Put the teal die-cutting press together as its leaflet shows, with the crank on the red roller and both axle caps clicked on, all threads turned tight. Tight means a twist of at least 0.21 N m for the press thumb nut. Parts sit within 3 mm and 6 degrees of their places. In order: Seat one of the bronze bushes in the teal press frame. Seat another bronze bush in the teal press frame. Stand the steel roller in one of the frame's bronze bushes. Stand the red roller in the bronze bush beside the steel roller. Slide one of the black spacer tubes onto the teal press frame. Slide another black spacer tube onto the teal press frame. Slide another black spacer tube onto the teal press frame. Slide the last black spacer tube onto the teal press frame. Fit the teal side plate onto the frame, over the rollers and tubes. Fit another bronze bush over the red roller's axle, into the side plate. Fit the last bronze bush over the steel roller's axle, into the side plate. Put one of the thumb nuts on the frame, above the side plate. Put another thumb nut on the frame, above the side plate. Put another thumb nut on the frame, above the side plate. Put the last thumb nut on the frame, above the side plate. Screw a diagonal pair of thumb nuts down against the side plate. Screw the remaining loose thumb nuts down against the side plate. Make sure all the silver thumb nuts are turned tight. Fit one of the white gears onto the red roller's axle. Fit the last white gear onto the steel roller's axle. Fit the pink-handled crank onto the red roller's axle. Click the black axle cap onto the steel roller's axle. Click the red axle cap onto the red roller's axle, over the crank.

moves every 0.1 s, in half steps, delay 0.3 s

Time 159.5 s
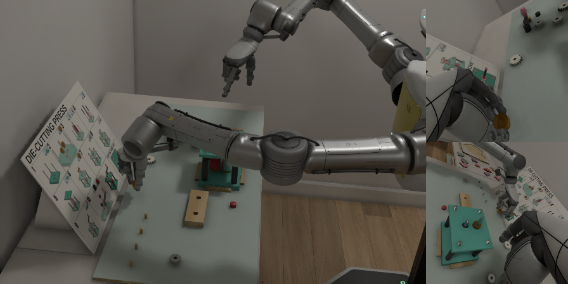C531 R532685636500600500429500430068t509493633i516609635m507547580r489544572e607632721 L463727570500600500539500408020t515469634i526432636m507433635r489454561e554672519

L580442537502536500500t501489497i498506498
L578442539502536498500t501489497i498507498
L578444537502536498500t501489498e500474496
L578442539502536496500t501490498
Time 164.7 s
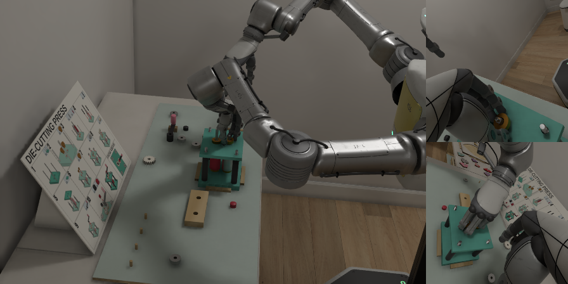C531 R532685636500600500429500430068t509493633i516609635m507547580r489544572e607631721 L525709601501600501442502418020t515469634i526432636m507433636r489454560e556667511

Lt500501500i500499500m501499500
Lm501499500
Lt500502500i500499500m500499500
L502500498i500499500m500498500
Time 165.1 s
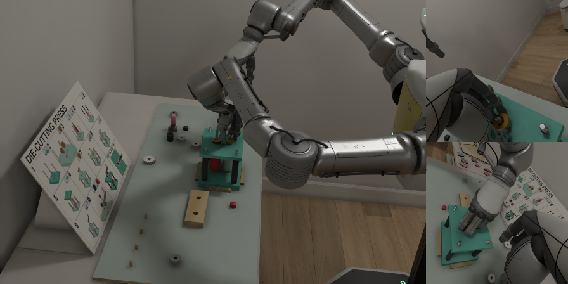C531 R532685636500600500429500430068t509493633i516609635m507547580r489544572e607631721 L525709601501600501442502418021t515469634i526431636m507433636r489454560e556667511

Lt499504500i500497500m500496500
Lt499506500i500495500m500496500
Lt499506500i500497500
Lt499505500
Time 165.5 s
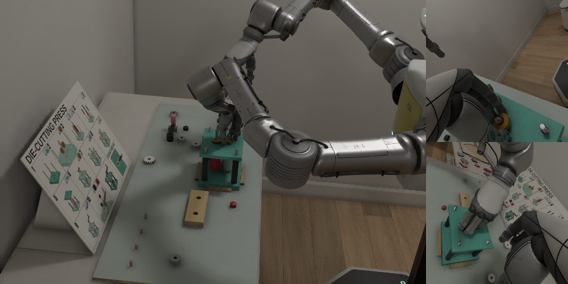C531 R532685636500600500429500430068t509493633i516609635m507547580r489544572e607631721 L525709601501600501442502418024t515470634i526429636m507430636r489454560e556667511

Lt499504500
hold
hold
L502498498t500501501
L502492498t500498500i500501499m500499499r500503511
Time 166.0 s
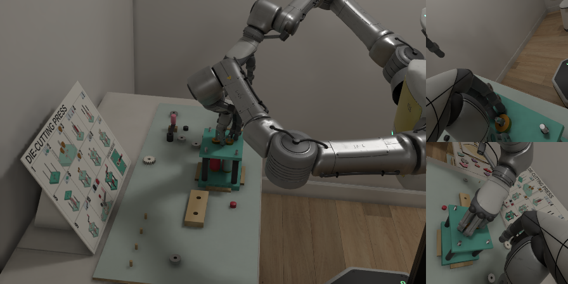C531 R532685636500600500429500430068t509493633i516609635m507547580r489544572e607631721 L525709601501600501442502418033t514476634i526426636m507428636r489454560e556667511

L502476498i499502499m500500499e499484506
L502462500t501496500i500500499m500499500r500501506e501476506
L504470500r500500503
Li500499500r500500501
hold
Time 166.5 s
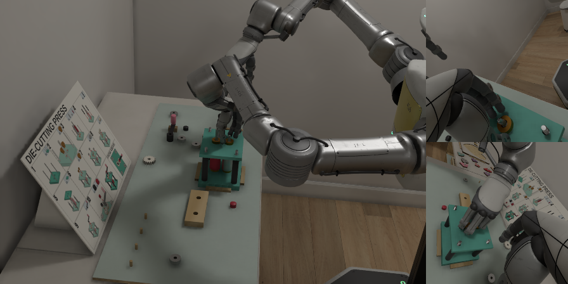C531 R532685636500600500429500430068t509493633i516609635m507547580r489544572e607631721 L525705601501600501442502418031t515474634i525427635m507427635r489457570e556664511

hold
hold
hold
Ri502501500m500500504
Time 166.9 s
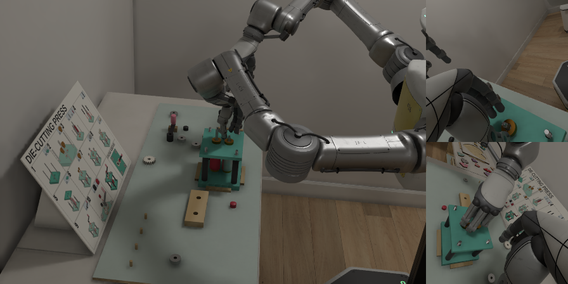C531 R532685636500600500429500430068t509493633i516609635m507547580r489544572e607631721 L525703601502600501442502418030t515472634i525426635m507427635r489457571e556663511

Rt500499500i505502500m499505523
Rt500497500i507503500m499528546
Ri507502500m500554548
Rt500498500i505501500m501557529
Rm501535507
Rm501517500
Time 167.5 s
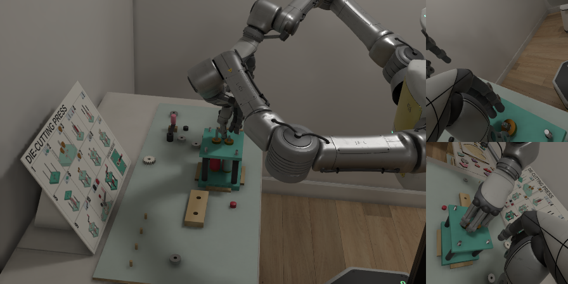C531 R532685636500600500429500430079t509491633i522612635m505561618r489544572e607631721 L525703601501600501442502418030t515472634i525426635m507427635r489457571e556663511

hold
R500502498t500502500i500499500m500497500 L502496496
R488516499t501506501i500495501m500490500 L501480486500492500500
R474536501t501508501i500492501m500489500 L501466474500484500500
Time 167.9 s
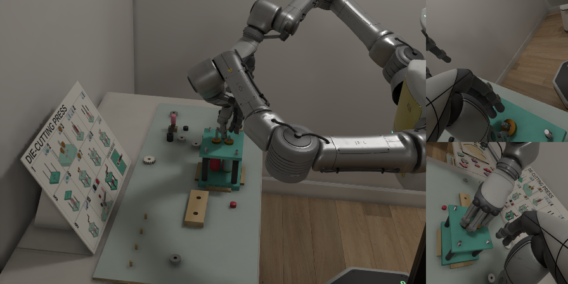C531 R532685636500600500429500430103t509490633i526612635m507611635r489544572e607631721 L525703601501600501442502418030t515472634i525426635m507427635r489457571e556663511

R458554502t502510500i500491500m500490500 L502466458500474500500
R448568505t502510500i500490499m500490500 L501474446500468500500
R446572503t502510500i500491499m500489500 L500480442500466500500
R446574503t502509500i500491500m500489500e458540480 L501484444500464500500e534482434
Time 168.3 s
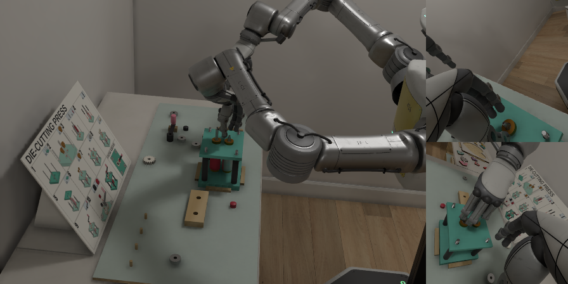C531 R528690636500600500429500429089t510497634i525605636m507601635r489544572e603635720 L525699598501600501449502414030t515472634i525426635m507427635r489457571e558660504

R448576505t502510500i500491500m500489500e460540478 L501484444500464500500
R450574505t502510500i500490500m500489500 L500484442500464500500
R450576505t502510500i500489500m500495500 L500484442500464500500
R450574505t500501500i500499500 L501484444500464500500
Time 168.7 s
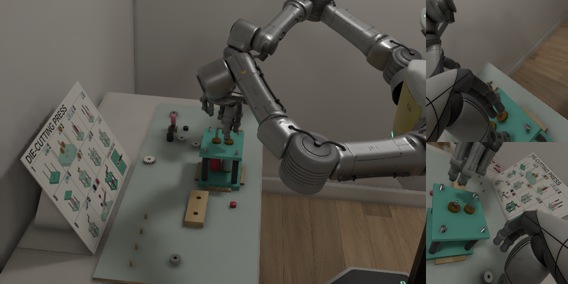C531 R516706637501600500429501429064t512510634i525593635m507588636r489544572e595643716 L525695586501600501473501404030t515472634i525426635m507427635r489457571e565656489

R460562504t501512498i500494499m500493498r500500498 L501484444500466500500
R472544503t500500501i500498500m500498500r500500499 L503484443498466500500
R486522503t500503500i500495500 L503482443498464500500
Rt500506499i500497500m500498500 L503482445500464500500e542478460
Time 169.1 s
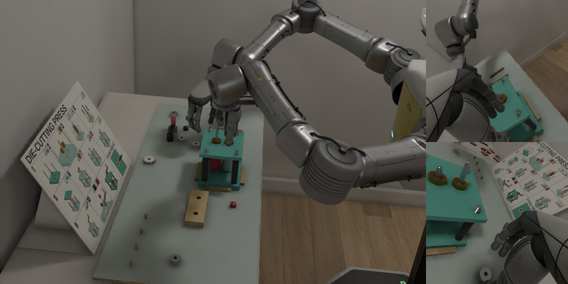C531 R505722638501600500429501429047t513518634i525584635m507580635r489544572e587653712 L524692574500600501500501400030t515472634i525426635m507427635r489457571e574653476

Rt502519496i499491499m500492498r500500497 L501484446500464500500
Rt500499500i500499500m500501500r500500501 L501484444498464500500
Ri500502501 L501484444498464500500
Rm500506501 L501484446500466500500
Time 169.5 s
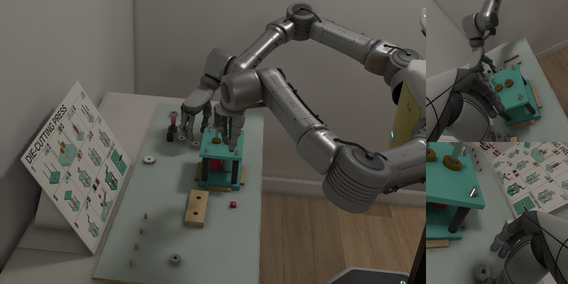C531 R502727639500600500429500429034t515526633i525578635m507576635r489544571e586656711 L524689561500600501526501404030t515472634i525426635m507427635r489457571e584648467

L500488454500470500500
L501490466498476500500
L502494482
hold
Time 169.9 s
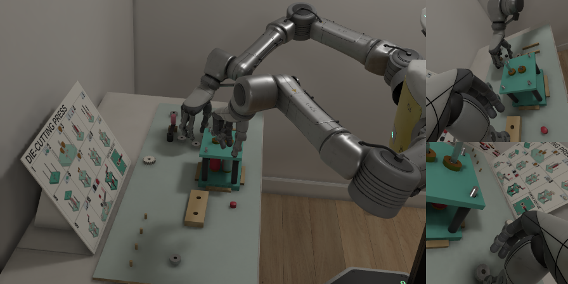C531 R502727639500600500429500430039t514523634i525578636m507578635r489544571e586656711 L524686550500600501550501414030t515472634i525426635m507427635r489457571e593646460

L502498500500500500500
hold
R504502500
R502522502e493512495
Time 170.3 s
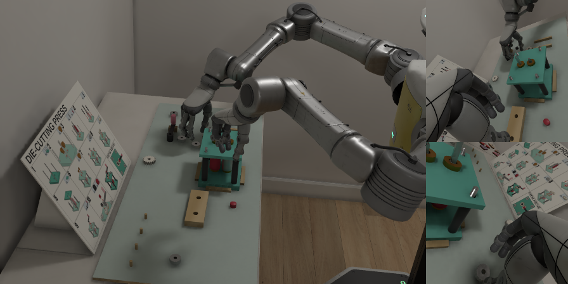C531 R502727639500600500429500430039t514523634i525578636m507579635r489544571e586656711 L524685546500600500557500418030t515472634i525426635m507427635r489457571e595645459

R502544504e491524495 L502498502
R500546502498502500500e491528495
R502534500t500502500i500497499m500499500e493518495
R504518500500500500500t501505500i500493499m500495500e496514496
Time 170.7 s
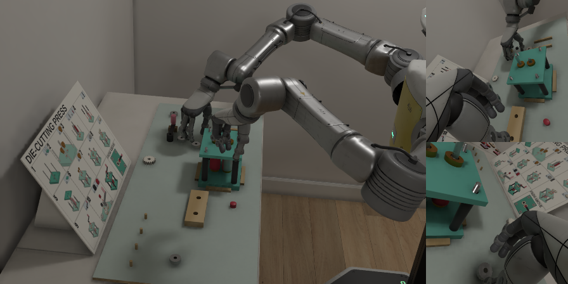C531 R502732639500600501429500430039t514523634i525578636m507579635r489544571e586658711 L524685546500600500557500418030t515472634i525426635m507427635r489457571e595645459

R504504500t501508500i500490499m500492500e496510496
Rt502510500i500490500m500490500e495502494
Rt500501500i500501500m500499500
Rt500503499i500500499m500500499r500500498
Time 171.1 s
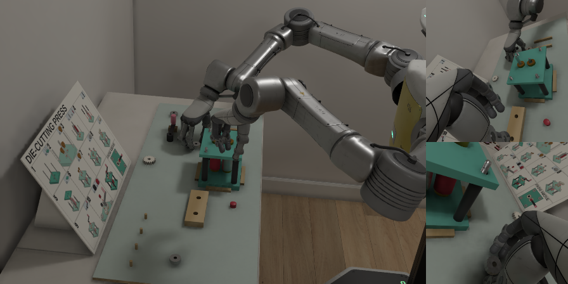C531 R502736639500600500429500430029t515527634i525572635m507574635r489544571e585660710 L524685546500600500557500418030t515472634i525426635m507427635r489457571e595645459

Rt500508497i499498498m500498498r500500497
R502494502t501510497i500496499m500496498r500500497
R502490500t500509498i500495499m500495499r500500497
R502482500t500508498r500500497
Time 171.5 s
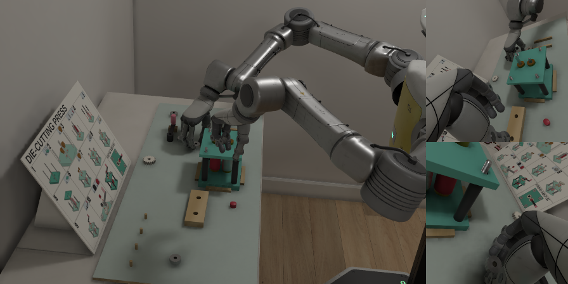C531 R502737639500600500429500430023t515531633i525570634m507571634r489544570e585660710 L524685546500600500557500418030t515472634i525426635m507427635r489457571e595645459

R502476500t500506499m500497499r500500497
R502472500t500506499r500501497
R504474500t500506499m500497499r500501497
R504482502t500507499i499496500r500501497
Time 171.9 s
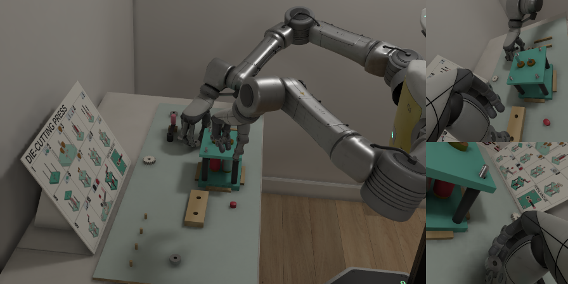C531 R502733639500600500429500430021t516532633i526570635m507570635r489544566e585658710 L524685546500600500557500418030t515472634i525426635m507427635r489457571e595645459

Rt500507498r500501497
Rt500508498m500496499
Rt500508498i499495499r500501498
R502498500
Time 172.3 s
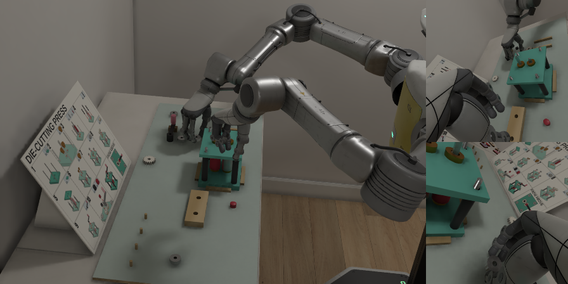C531 R502730639500600500429500430022t516532634i526570635m507570635r489545562e586657711 L524685546500600500557500418030t515472634i525426635m507427635r489457571e595645459

Rt500508498r500501499
R504484496t500508498
R509460485t500508498
R514436475t500508498
R519420466t500508498
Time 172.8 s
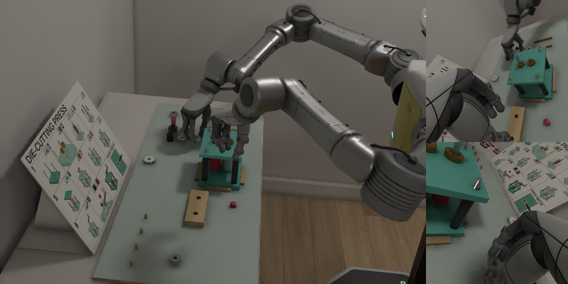C531 R502730639500600500429500430021t516532634i525569635m507570635r489546560e586656711 L524685546500600500557500418030t515472634i525426635m507427635r489457571e595645459

R520414462t500509498i499494498m500496499e501454486
R520412460t500509498e498454482
R523422452498500500500t500508498e498456480
R530440437t500509498
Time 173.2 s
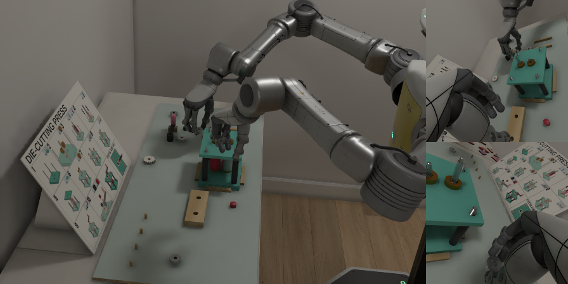C531 R504716633500600500429500430021t516532634i525569635m507570635r489547560e587648709 L524685546500600500557500418030t515472634i525426635m507427635r489457571e595645459

R530468439500498500500t500509498
R522496458t500511497m500496498
R512508479t501513497i499494498m500495498
Rt501513497
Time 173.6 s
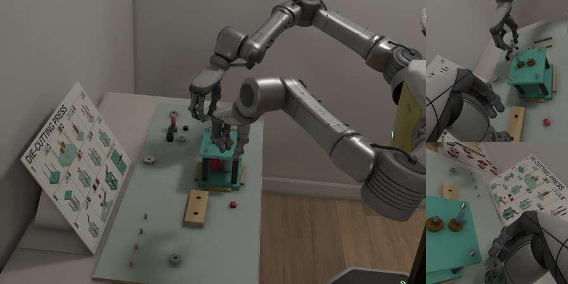C531 R510702621500600499429499430021t515531634i525569635m507569635r489547560e586640705 L524685546500600500557500418030t515472634i525426635m507427635r489457571e595645459

R504500502t500509498i500495499m500497499
Rt500508498
Rt500508498
R504502500t500508498
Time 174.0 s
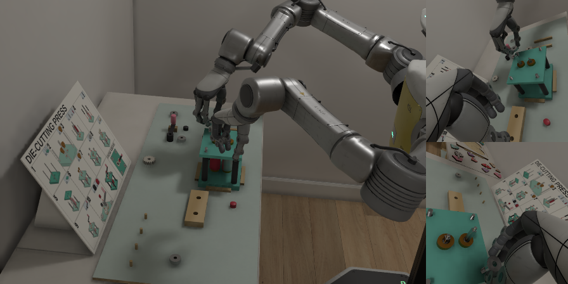C531 R511703617500600499429499430021t516532634i525569635m507569635r489547560e585641704 L523685546500600500557500418030t515472634i525426635m507427635r489457571e595645459

R504506500498500500500t500508498
R506508499t500508498
R504508500
R502508502
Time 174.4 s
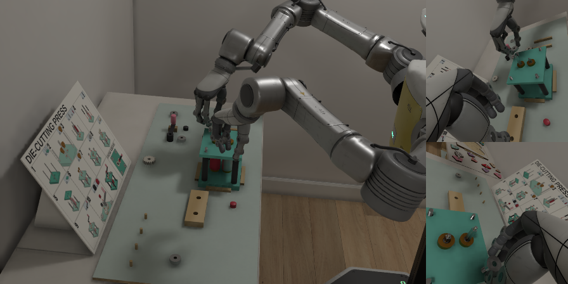C531 R512703617500600499429499429021t515532634i526569635m507569635r489547560e585641704 L524685546500600500557500418030t515472634i525426635m507427635r489457571e595645459

R502510502
R502508502
hold
hold
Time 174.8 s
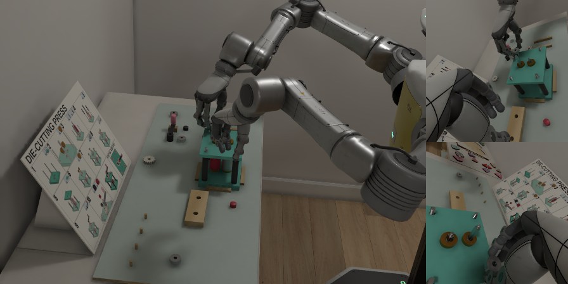C531 R512705617500600499429499430021t515532634i526569635m507569635r489547560e585643704 L524685546500600500557500418030t515472634i525426635m507427635r489457571e595645459

hold
R502504502t501515496i498492498m499494498r500500501
R502508502t501514496
Rt500505499i500498499m500498499
Rt500499500i501501500m501501500r500500499
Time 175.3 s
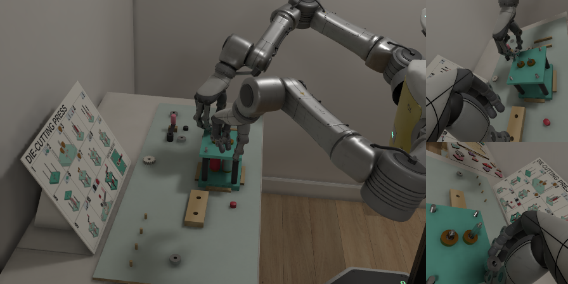C531 R512706617500600499429499430021t515532634i526569635m507569635r489547560e585643705 L524685546500600500557500418030t515472634i525426635m507427635r489457571e595645459

Rt500499500
Rt500499500i500501500m500501500
Rt500499500i500501500m500501500
Rt500497500i500503500m500503500
hold
Ri500503500r500499502
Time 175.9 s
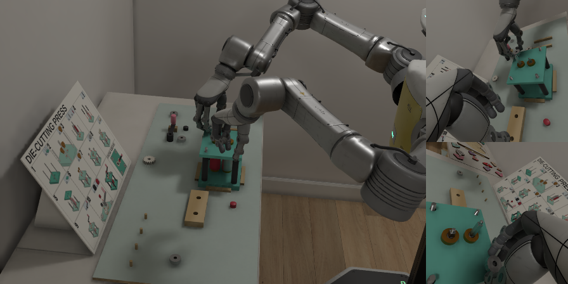C531 R512708617500600499429499430026t515529634i527571635m507572635r489547560e584644705 L524685546500600500557500418030t515472634i525426635m507427635r489457571e595645459

Ri499502500r500498506
Rr500497507
Rr500498507
R502496502r500499505
Rr500500504
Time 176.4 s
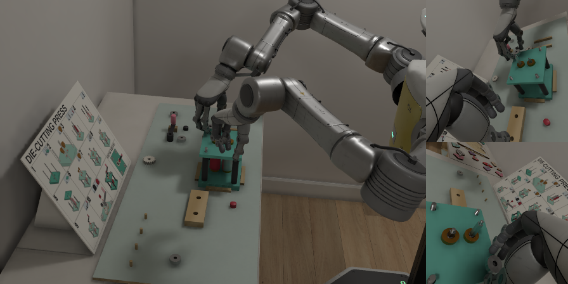C531 R512708617500600499429499430030t515528634i526574635m507574635r489544565e584644705 L524685546500600500557500418030t515472634i525426635m507427635r489457571e595645459

R502490502
R500472504
R495458511500496500500t500498500i500502500m499503500
R479480534500490500500t499495500i500504500m499505500
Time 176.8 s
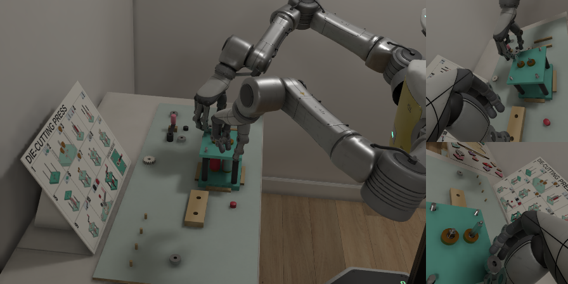C531 R512707617500600498429499430030t515528634i526574635m507574635r489543571e585643705 L524685546500600500557500418030t515472634i525426635m507427635r489457571e595645459

R463512556500482500500i500504500
R456540567502480500500
R456552565502480500500
R458558560500480500500
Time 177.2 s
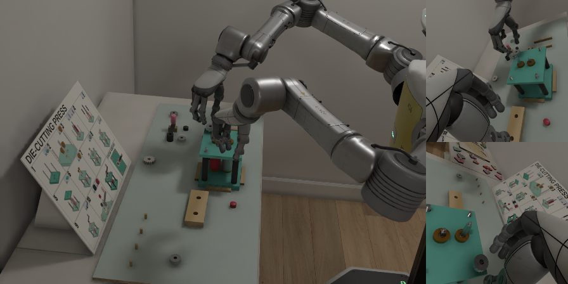C531 R507703623500600499434499425038t514524634i526578635m506578635r489544571e585644706 L524685546500600500557500418030t515472634i525426635m507427635r489457571e595645459

R459558558500480502500e481556492
R460558560500482502500e479556486
R461558558500482502500e480556482
R469548549500484502500
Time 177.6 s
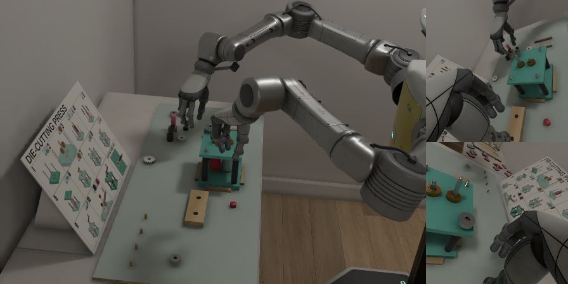C531 R498716636500600499446499416039t514523634i526579635m506579635r489544571e583655706 L524685546500600500557500418030t515472634i525426635m507427635r489457571e595645459

R477532534502490502500
R490516517502496500500
hold
hold
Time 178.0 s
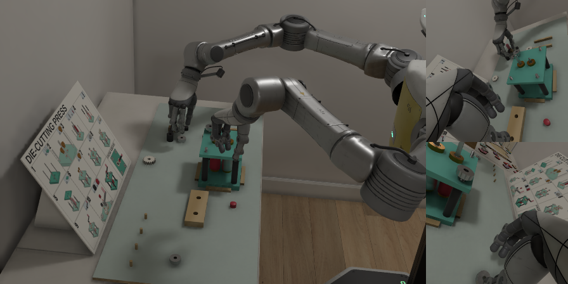C531 R490726647500600499456499410039t514523634i526579635m506579635r489544571e580665703 L523685546500600500557500418030t515472634i525426635m507427635r489457571e595645459

hold
R502498502
hold
R502498502
R500496502
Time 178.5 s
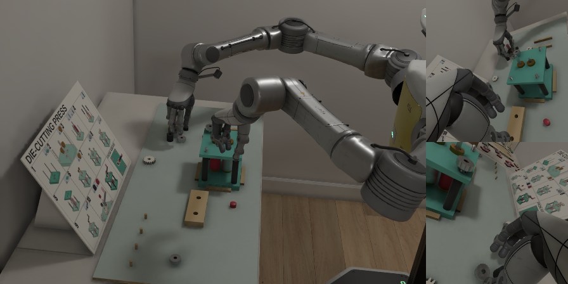C531 R490727647500600499457499410039t514523634i526579635m506579635r489544571e579665703 L524685546500600500557500418030t515472634i525426635m507427635r489457571e595645459

hold
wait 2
R504524500502498502500
R506548499
R506550499
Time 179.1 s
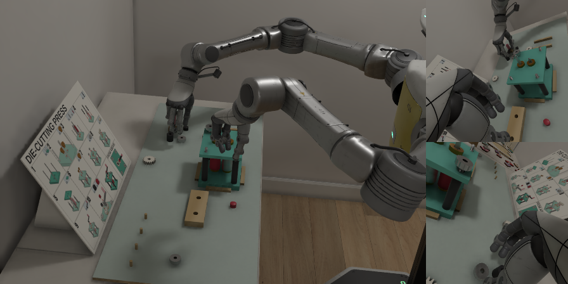C531 R489727647500600499457499410039t514523634i526579635m506579635r489544571e579665703 L524685546500600500557500418030t515472634i525426635m507427635r489457571e595645459

R504532502500500500500t500502500i500498500m500499500
R502516502t501505500i500495500m500496500
R502504500t501508500i500492500m500492500
Rt502510500i500490500m500490500
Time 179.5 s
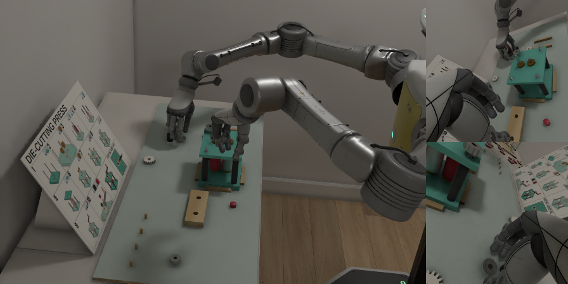C531 R490735647500600500457500410039t514523634i526579635m506579635r489544571e579670702 L523685546500600500557500418030t515472634i525426635m507427635r489457571e595645459

Rt500501500i500499500m501500500
Rt500504499i499498499m500499499r500500499
Rt501509497i499496498m500497498r500500497
R502494502t501514496i499492498m500493498
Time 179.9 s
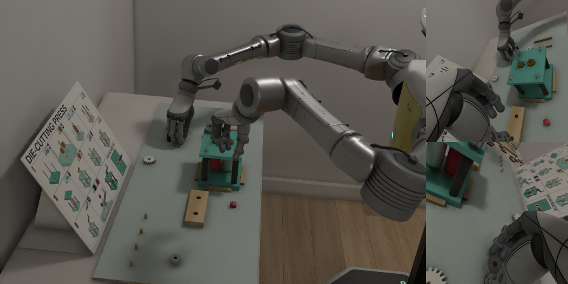C531 R490737647500600500457500410023t515531634i526570636m506570635r489544571e579671702 L524685546500600500557500418030t515472634i525426635m507427635r489457571e595645459

R502490502t500508498i500495499m500496499r500500497
R502482500t500507498r500500497
R504476500t500507499r500500497
R504472500t500507498r500501497e497482494
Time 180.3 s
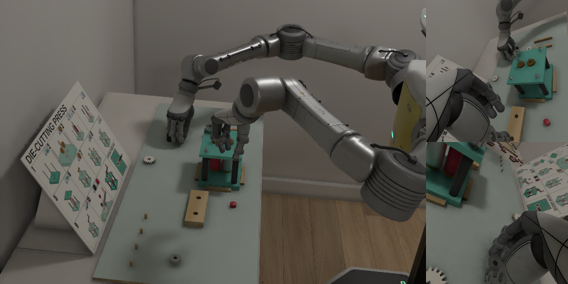C531 R490736647500600500457500410020t516533633i525569635m507570634r489544568e579670702 L524685546500600500557500418030t515472634i525426635m507427635r489457571e595645459

R502472502t500508498i499495499r500501497
R502480500t500509498m500496499r500501497
Rt500509498r500501497
Rt500509498i499494499
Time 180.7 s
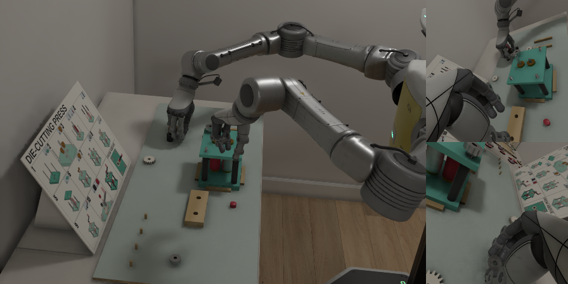C531 R490732647500600500457500410021t516532633i526569635m507570634r489544564e579667703 L524685546500600500557500418030t515472634i525426635m507427635r489457571e595645459

Rt500510498m500495499r500501498
Rt500510497r500501499
Rt501511497i499493498
R504498500t501512497m500494498
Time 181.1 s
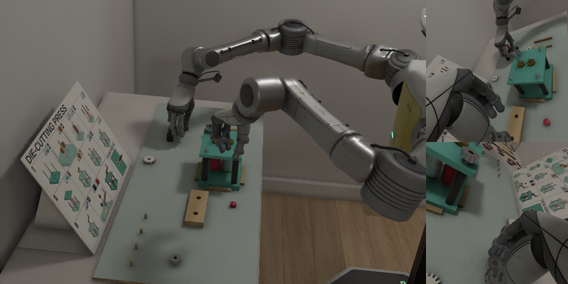C531 R490730647500600500457500410021t516532634i526569635m507570635r489545561e579666703 L524685546500600500557500418030t515472634i525426635m507427635r489457571e595645459

Rt501512497
Rt501512497
Rt501513497i499493498
Rt501513497
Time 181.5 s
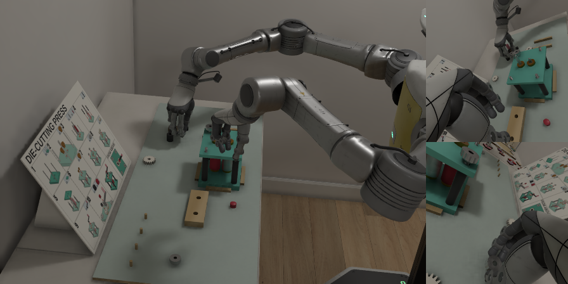C531 R490730647500600500457500410020t516533634i526569635m507569635r489546560e579666703 L524685546500600500557500418030t515472634i525426635m507427635r489457571e595645459

Rt501513497
R511486493t501513496
R528466481t501513496
R543446472t501513496
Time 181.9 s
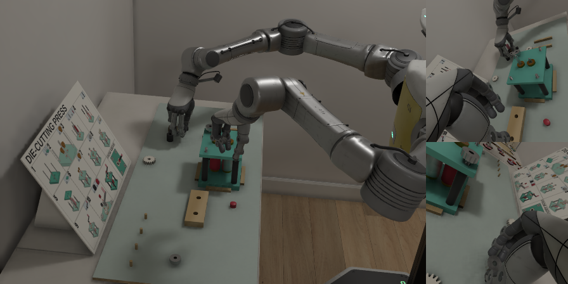C531 R490730647500600500457500410020t516533634i526569635m507569635r489546560e579666703 L524685546500600500557500418030t515472634i525426635m507427635r489457571e595645459

R555432465t501513497i498492498
R558426458t501513497
R560426458t501513497e521446514
R562426458t501514496
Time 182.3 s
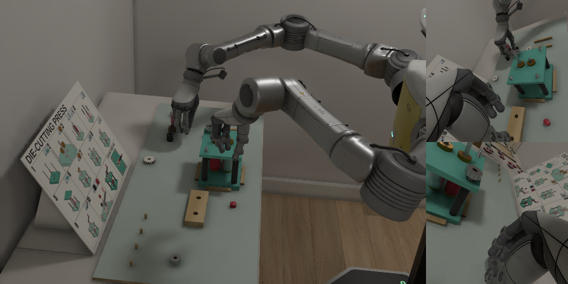C531 R496722643499600501457500410020t516533634i526569635m507569635r489546560e583659707 L524685546500600500557500418030t515472634i525426635m507427635r489457571e595645459

R562426456t501514496
R566442453t501514496
R573464447498500500500t501513496
R581484442t501513496e513476505
